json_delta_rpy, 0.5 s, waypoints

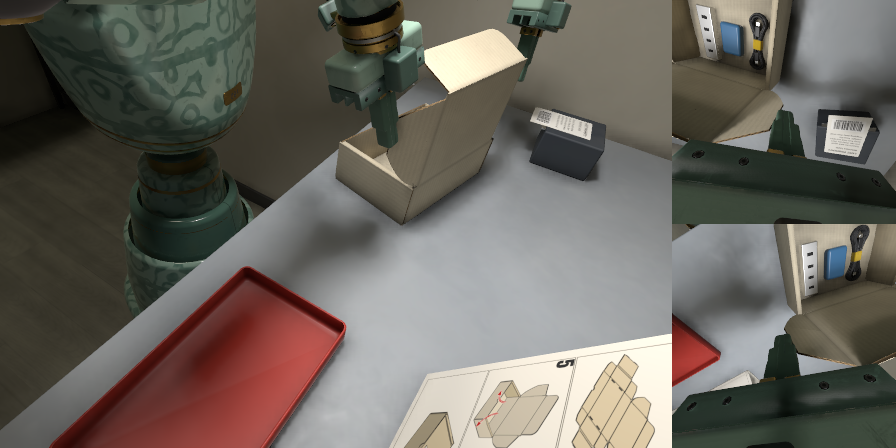R 463 -139 997, 28 15 -95, 38 89 25, 0. L 618 186 995, 7 -30 -95, 46 86 -24, 0. Base. Camera 531 -590 1263, -18 70 -69, 93 35 10

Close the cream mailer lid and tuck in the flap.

{"right": {"position": {"x": -12.0, "y": 52.0, "z": -2.5}, "rotation": {"roll": 4.0, "pitch": 8.0, "yaw": 0.6}}, "left": {"position": {"x": -46.6, "y": -24.8, "z": -2.1}, "rotation": {"roll": 3.5, "pitch": 8.9, "yaw": 0.2}}}
